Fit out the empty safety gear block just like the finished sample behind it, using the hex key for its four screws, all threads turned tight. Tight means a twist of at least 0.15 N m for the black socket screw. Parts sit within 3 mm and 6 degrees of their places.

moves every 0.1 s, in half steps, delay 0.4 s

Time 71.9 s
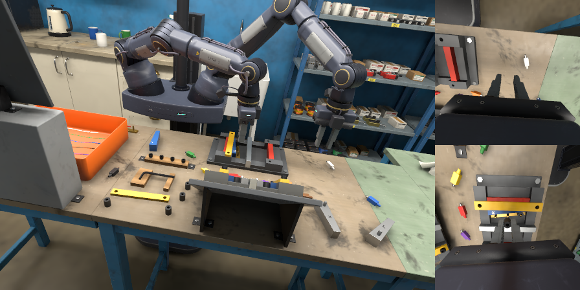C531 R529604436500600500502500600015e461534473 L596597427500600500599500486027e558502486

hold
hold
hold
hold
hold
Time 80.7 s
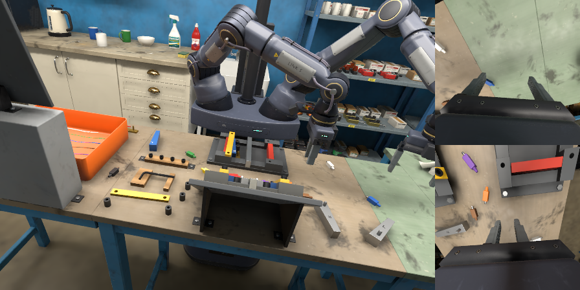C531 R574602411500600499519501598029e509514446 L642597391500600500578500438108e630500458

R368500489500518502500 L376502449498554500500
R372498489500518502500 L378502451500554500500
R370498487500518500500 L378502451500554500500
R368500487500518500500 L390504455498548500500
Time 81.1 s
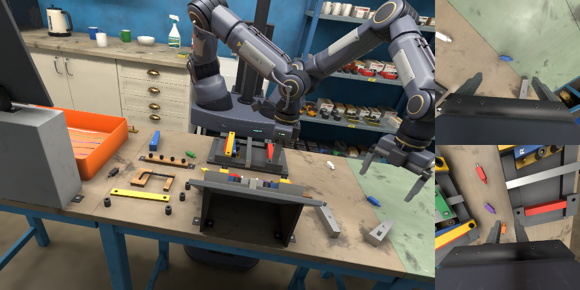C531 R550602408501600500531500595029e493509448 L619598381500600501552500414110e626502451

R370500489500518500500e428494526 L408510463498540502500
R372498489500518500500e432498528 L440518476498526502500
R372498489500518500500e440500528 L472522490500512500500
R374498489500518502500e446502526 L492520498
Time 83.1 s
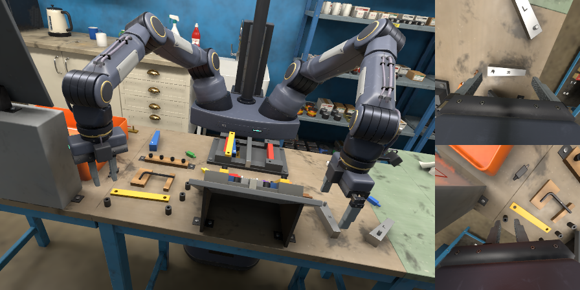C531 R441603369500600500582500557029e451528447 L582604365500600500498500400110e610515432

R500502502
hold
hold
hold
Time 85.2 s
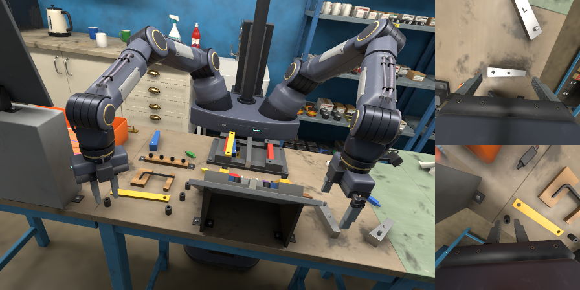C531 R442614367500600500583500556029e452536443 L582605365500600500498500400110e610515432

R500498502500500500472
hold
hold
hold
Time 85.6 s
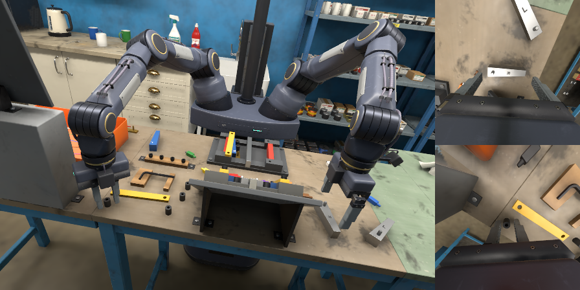C531 R442617367500600500583500556029e452538442 L582605365500600500498500400110e610515432

hold
hold
hold
hold
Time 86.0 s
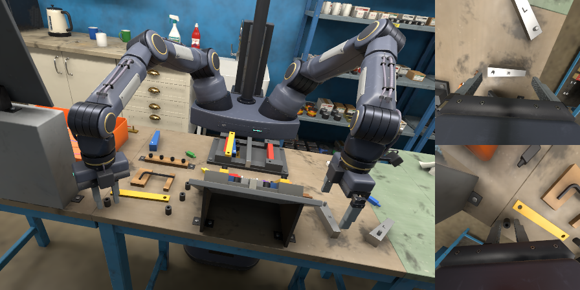C531 R442617367500600500583500556022e452538442 L582605365500600500498500400110e610515432

R500488502
R500476502
R502456502
R504442504
R512436510500496500500
R526444520500492500500
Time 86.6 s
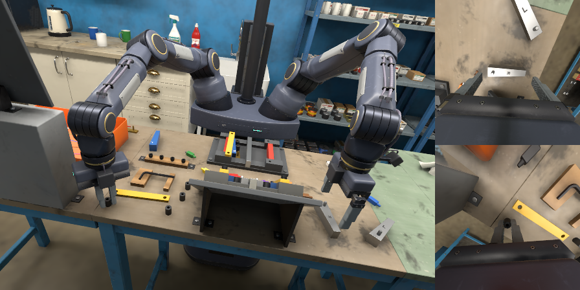C531 R442617367500600500583500556015e452538442 L582605365500600500498500400110e610515432

R552460540500484500500e494442532
R576480557500476500500e492434542
R592490567500472500500
R600494573500470500500
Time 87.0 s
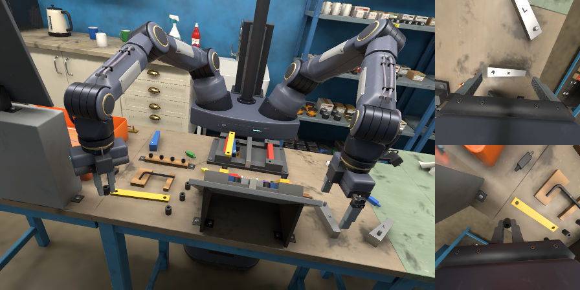C531 R443604368500600500582500558015e453529445 L582605365500600500498500400110e610515432

R602498573502468500500
R602498575502468498500
R602498573500468498500
R606498575500468498500
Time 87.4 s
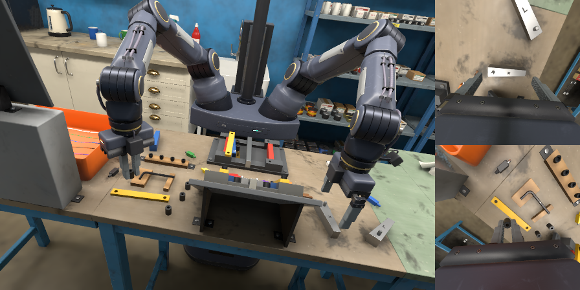C531 R460600380499600499570501571015e453514455 L582604365500600500498500400110e610515432

R605498575502468500500
R600498573502468500500
R604498575500468500500
R600498573500468500500e526488500
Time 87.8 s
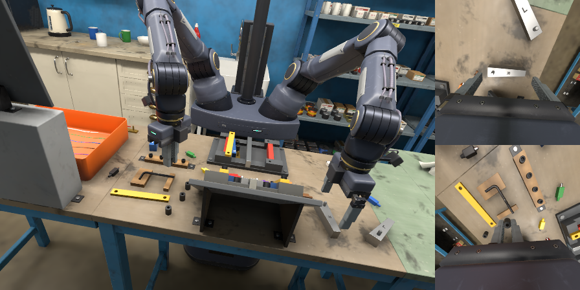C531 R480600393500600499553501585015e456506460 L582605365500600500498500400110e610515432

R602498573500468498500
R600498571502468498500
R588502565500472500500
R568510552500478500500
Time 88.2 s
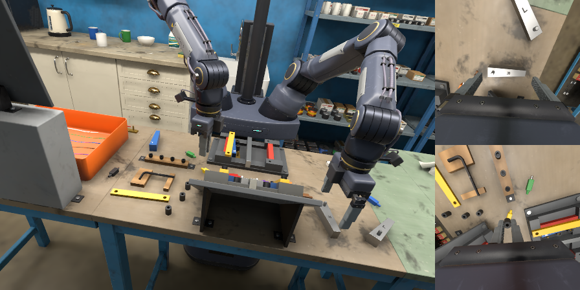C531 R505600411500600499529501596015e464499463 L582605365500600500498500400110e610515432

R542518532
R518522514500494498500
R504518506
R500512504500500500500
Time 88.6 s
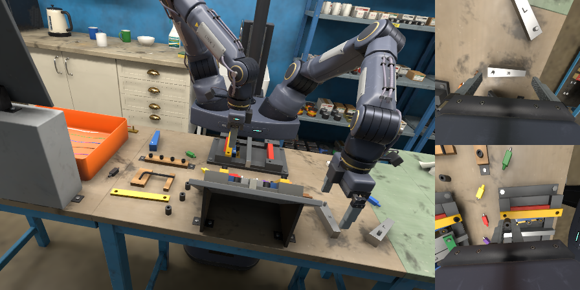C531 R523600424500600499509501600015e470498462 L583605365500600500498500400110e610515432

hold
hold
hold
hold
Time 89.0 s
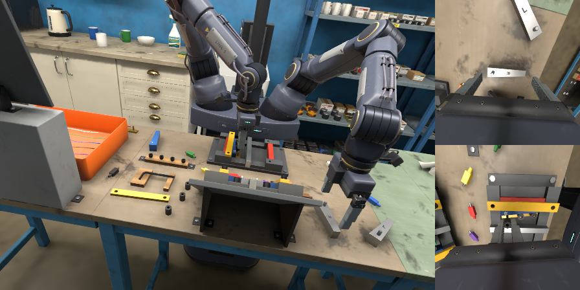C531 R529605428500600500503500600015e474500459 L582605365500600500498500400110e610515432

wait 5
R498500502
hold
hold
R498498502
hold
hold
hold
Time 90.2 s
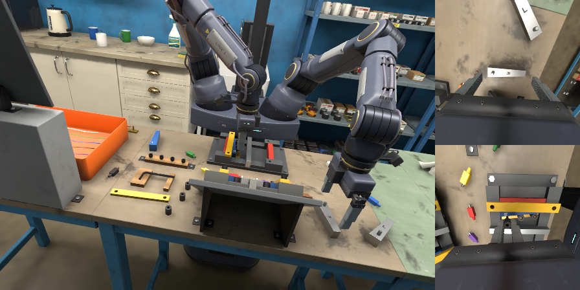C531 R529606428500600500503500600015e474500459 L583605365500600500498500400110e610515432

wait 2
R500502502500498500500
R500506502500496500500
R500508502
R500506502
R500506502
R500506502
R498506502
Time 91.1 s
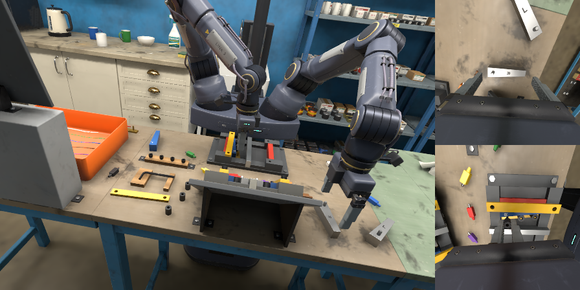C531 R529606428500600500502500600015e474500458 L583605365500600500498500400110e610515432

R498506502
R498508502
R500510502
R500510502
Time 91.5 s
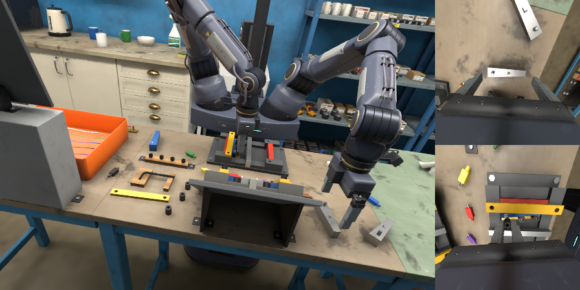C531 R529608428500600500501500600015e474501457 L583605365500600500498500400110e610515432

R500510502
R498508502
R498508502
R498508502
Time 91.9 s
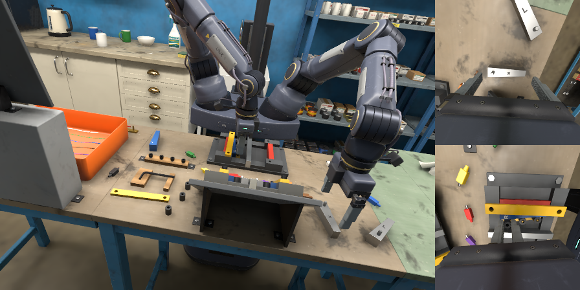C531 R529610428500600500501500600015e475502456 L583605365500600500498500400110e610515432

hold
R500498502
hold
hold
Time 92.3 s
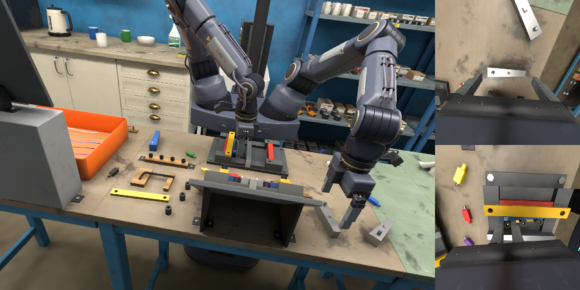C531 R529612428500600500501500600015e475502455 L583605365500600500498500400110e610515432

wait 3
R500500502500500500510 L504492508
R500498502500500500505 L512486516
R500488502 L528482536
R498476502 L546480558
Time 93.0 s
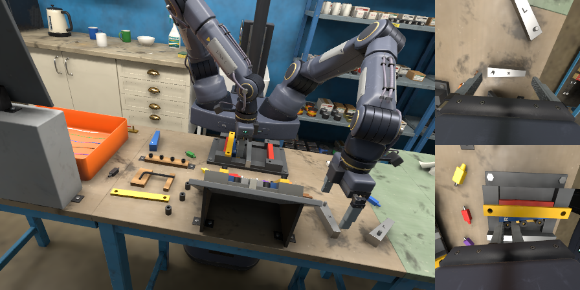C531 R529612428500600500501500600015e476503455 L583605365500600500498500400110e610515432

R494456504500502500500 L565480578
R488442506500506500516 L575482590
R462448510500522500500 L577484593
R430464516500540500500 L577486593
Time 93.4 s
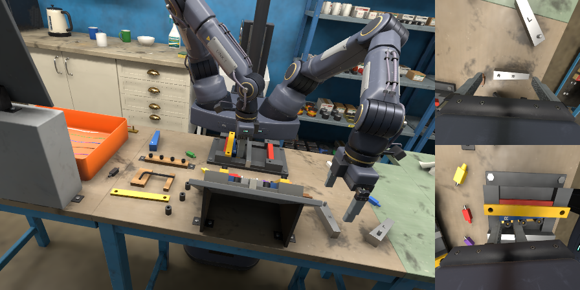C531 R529611428500600500501500600021e475502456 L587602370500600500498500400110e612512435

R400482523500558500500 L571486586
R380494527500570500500 L565488578
R368500531500578500500 L548490560
R370500531500576500500 L528494538
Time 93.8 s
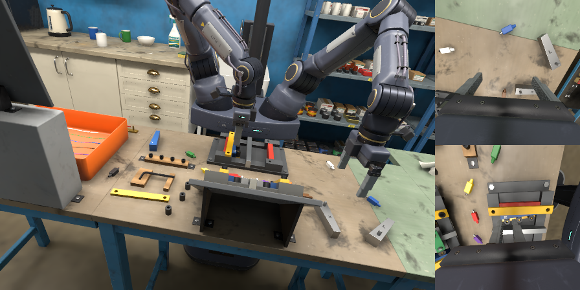C531 R523600429500600500513500599020e471497463 L603599389500600500498500400110e622501451

R370500529500576500500 L514496518
R370500529502576500500 L504498506
R368498531502578502500
R374500529500574502500
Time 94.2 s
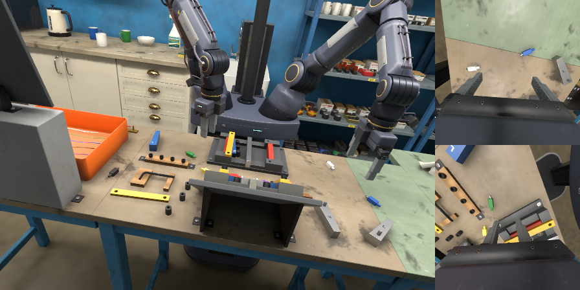C531 R497599435500600500561500579036e461490480 L615597403500600500498500400110e627493466

R396510525500562502500
R422520519500546500500
R454528510500526500500
R480532506500510502500
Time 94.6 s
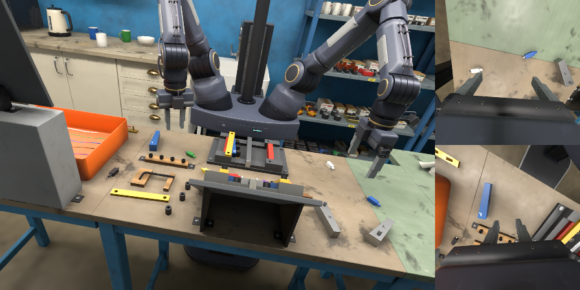C531 R469599441500600500595500533036e456487495 L616597404500600500498500400110e627493467

R498524504500502502500
R502514502
R500506500
hold
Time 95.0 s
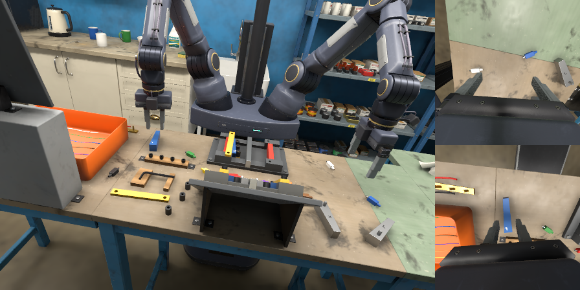C531 R455605444500600500600500503036e454488496 L616597404500600500498500400110e627493467

hold
hold
hold
R502506502
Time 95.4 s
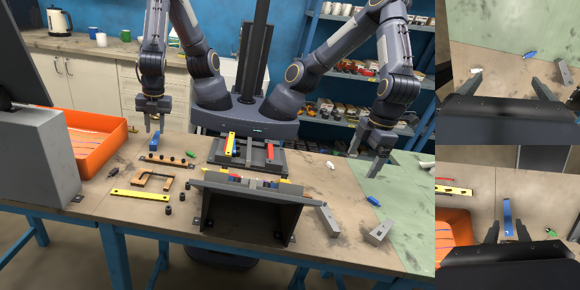C531 R455607444500600500600500503036e453488494 L616597404500600500498500400110e627493467

R502514500500502500500
R500524500
R500528500
R500526502
R502518502
R500508502
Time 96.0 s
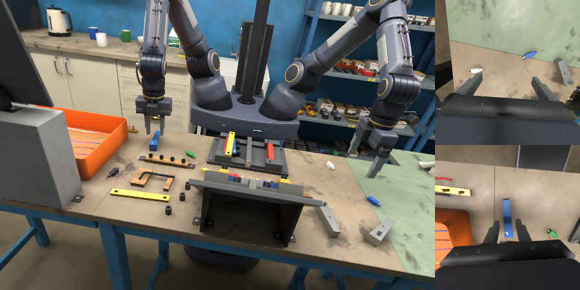C531 R455610444500600500600500503036e452489492 L616597404500600500498500400110e627493467

hold
hold
R500498502500500500464
hold
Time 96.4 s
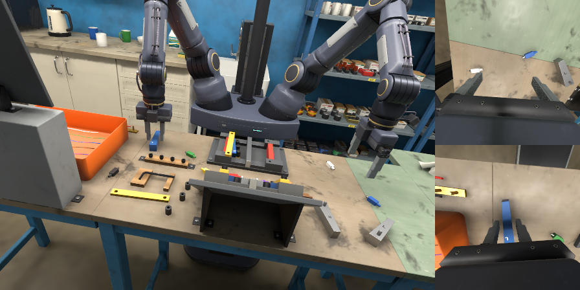C531 R455614444500600500600500503036e451491488 L616597404500600500498500400110e627493467

hold
hold
hold
hold
hold
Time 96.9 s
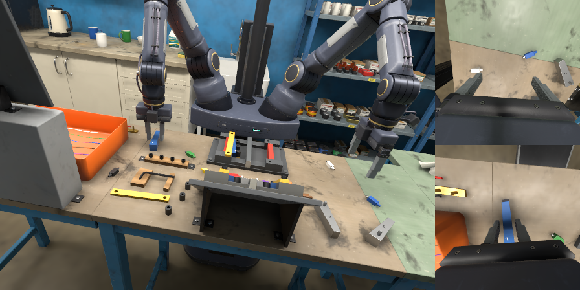C531 R455614444500600500600500503021e451491488 L616597404500600500498500400110e627493467

hold
R500490502 L490500490
R500476502 L476500474
R500454500 L456502450
R502438500 L438504430
R512432500 L427504416
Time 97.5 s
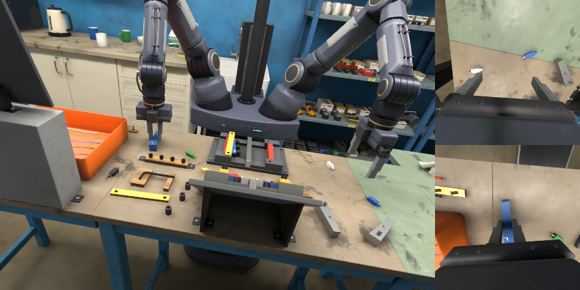C531 R455614444500600500600500503020e452491488 L616597403500600500498500400110e627493467

R530438498 L419504411
R564458496500504500500 L419506409
R594476493500506500500 L421506411
R616488489500508500500 L431510422
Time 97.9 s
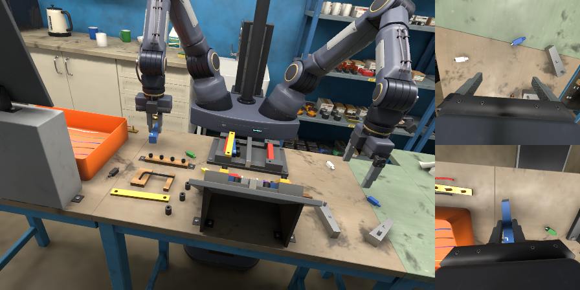C531 R455605443500600500600500502020e453488495 L606597392500600501498501400110e625497458

R626494489500508500500 L446514440
R628496489500508498500e520506446 L470520466
R628496489500508498500e526508440 L488522486
R628496487498508498500 L498518496
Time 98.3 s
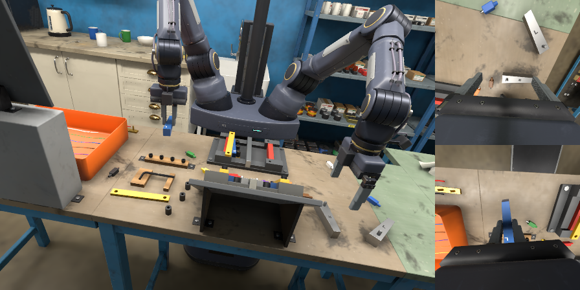C531 R474597441499600500600501499020e459485497 L587599370500600501498501400110e613510437

R628498487498508498500 L502512500
R632496489500508498500
R628496489500508500500
R626496487500508500500
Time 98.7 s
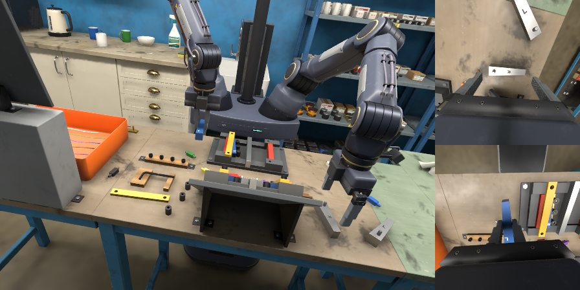C531 R501597439500600500600500493020e465486485 L582604365500600501498501400110e609515432

R626498487500508498500
R608502491498508498500
R590506493498506498500
R556514496
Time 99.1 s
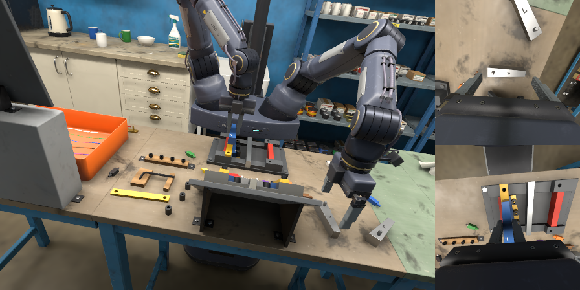C531 R526597436499600500599501487020e475488475 L583605365500600500498500400110e609515432

R526520498
R504516500
R498510502500502500500
hold
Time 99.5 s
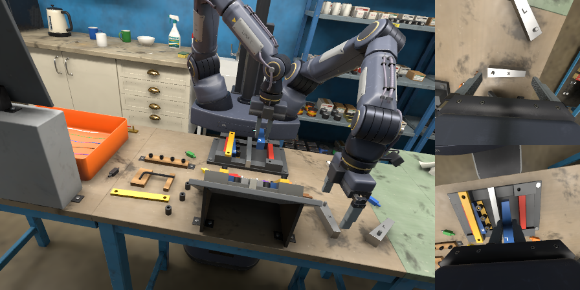C531 R548598434500600500598500482020e492492466 L583605365500600500498500400110e609515432

hold
hold
hold
hold
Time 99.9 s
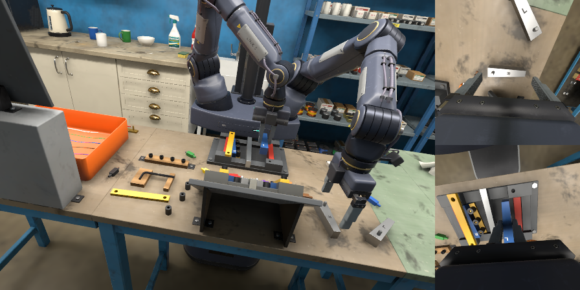C531 R549602434500600500598500481020e496494463 L583604365500600500498500400110e609515432

hold
hold
hold
hold
L496498502
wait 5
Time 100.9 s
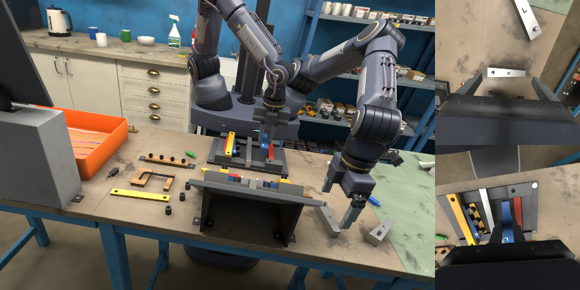C531 R549602434500600500598500482020e496494463 L582605365500600500498500400110e609515432

hold
R498498500
R496500500
R496502500
R496504502
R498506502
R498506502
R498506502
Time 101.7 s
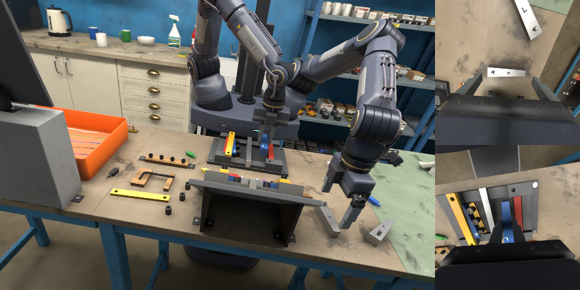C531 R549603433500600500598500482020e496494463 L582605365500600500498500400110e609515432

R498506502
R500506502
R500506502
R498508502
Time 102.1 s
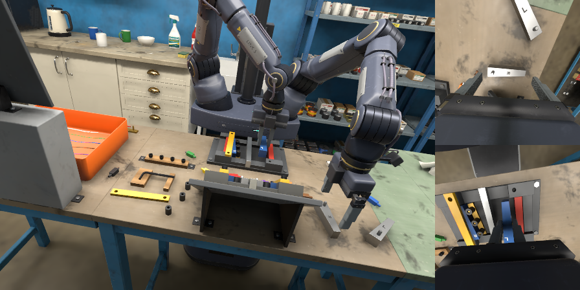C531 R549605433500600500598500482020e497495462 L582605365500600500498500400110e609515432

R498508504
R498506504e498508490
R498506502
R498506502
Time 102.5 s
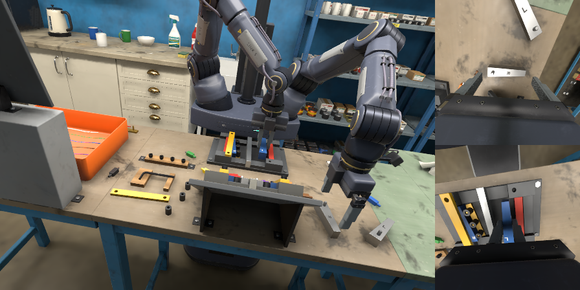C531 R549607433500600500598500482020e498496461 L582605365500600500498500400110e609515432

R500506502
R500506502 L498498504
R498506502
R498504504
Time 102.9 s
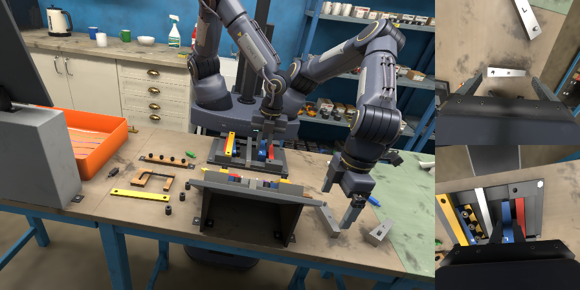C531 R549609433500600500598500481020e498497459 L582605365500600500498500400110e609515432

hold
R500498502
hold
hold
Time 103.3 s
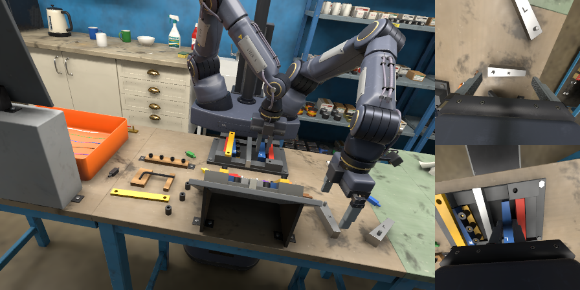C531 R549611433500600500598500482020e498498459 L582605365500600500498500400110e609515432

R498500502500498500510
R498500502500498500505
hold
hold
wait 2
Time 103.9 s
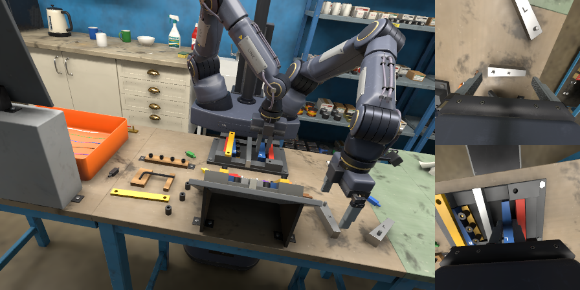C531 R549611433500600500598500482020e499498458 L582605365500600500498500400110e609515432

hold
hold
hold
hold
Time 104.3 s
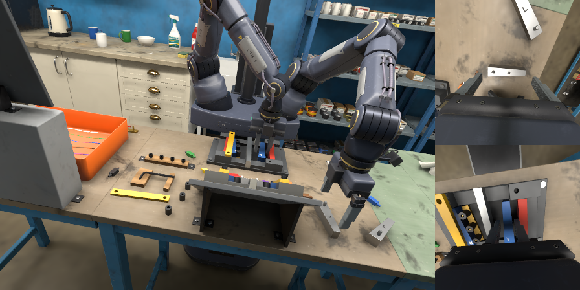C531 R549611433500600500598500482030e499498458 L582605365500600500498500400110e609515432

R498494502
R498484502
R496468502
R492450504
R474446508498500500493
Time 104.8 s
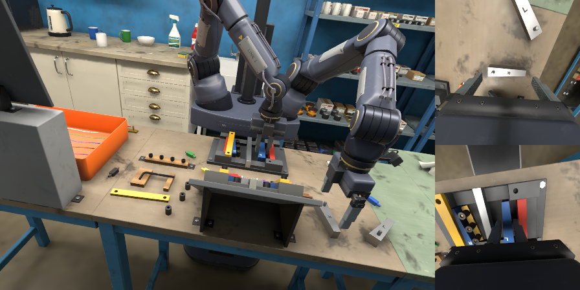C531 R549612433500600500598500482025e499498459 L582605365500600500498500400110e609515432

R444458516
R412476523
R386490529
R374496531
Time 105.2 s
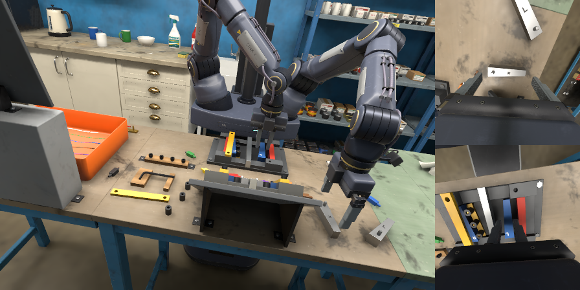C531 R548605433500600500598500482025e496495461 L582605365500600500498500400110e609515432

R372498533
R374500533502502500500
R374500533
R374498531
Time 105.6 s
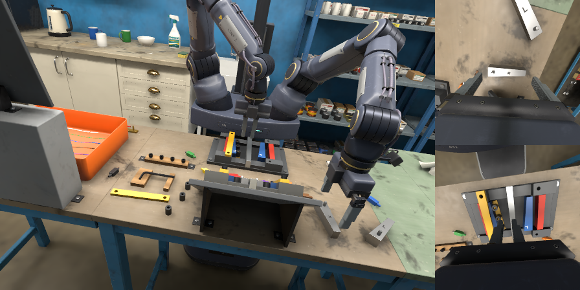C531 R531599438500600499598500482018e482489471 L582605365500600500498500400110e609515432

R370498533
R372500533
R374500531
R370498531
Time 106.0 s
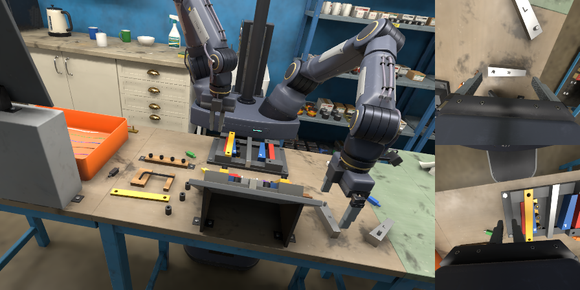C531 R504599444501600500598499482018e467485486 L582604365500600500498500400110e609515432

R374498531
R374498531
R374500531
R372500531
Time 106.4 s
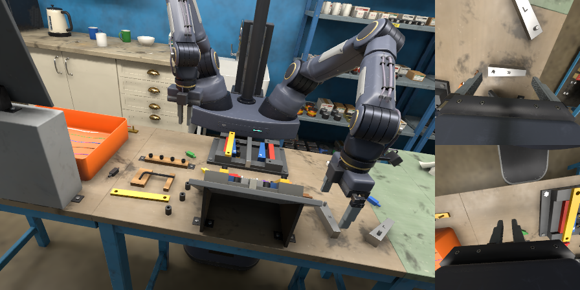C531 R476599451501600500598499482018e460484502 L582604365500600500498500400110e609515432

R374500531
R386504529
R410514523
R442524514
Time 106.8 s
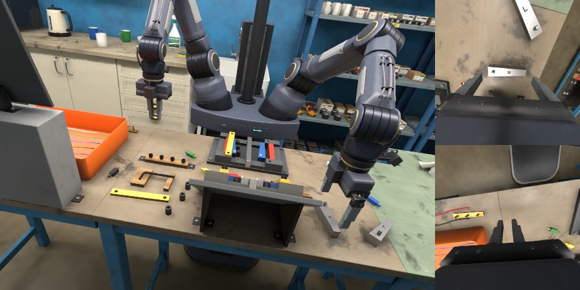C531 R449599457501600500598499482018e458483510 L582604365500600500498500400110e609515432

R474532506
R494528502
R500518502
R500508502
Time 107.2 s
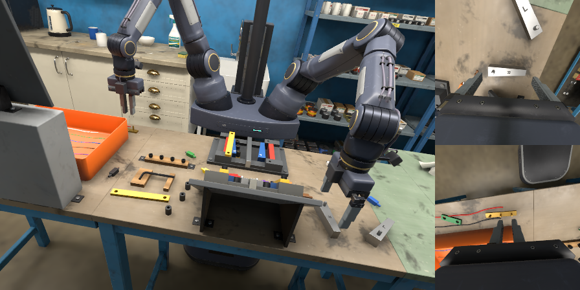C531 R425601463501600500598499482018e455485508 L582604365500600500498500400110e609515432

hold
R502500502
hold
hold
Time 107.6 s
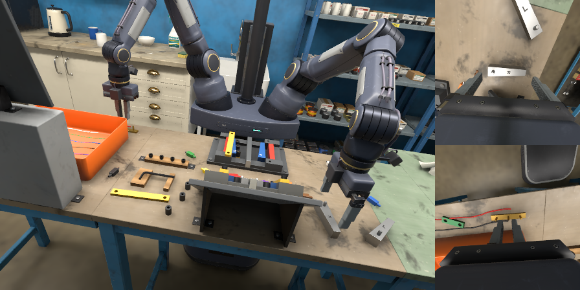C531 R422607464500600500598500482018e451487503 L582604365500600500498500400110e609515432

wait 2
R502508498498502500500
R504520498
R504530500
R502534500
R502530502
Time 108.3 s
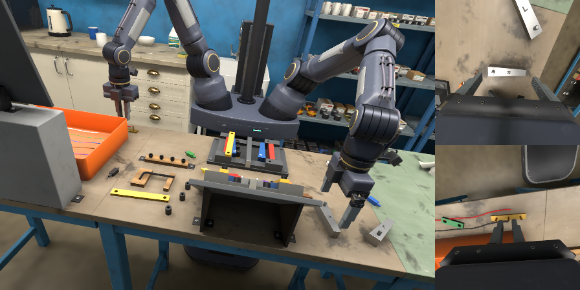C531 R422607464500600500598500482018e451487503 L582604365500600500498500400110e609515432

R502522502
R502510502
hold
hold
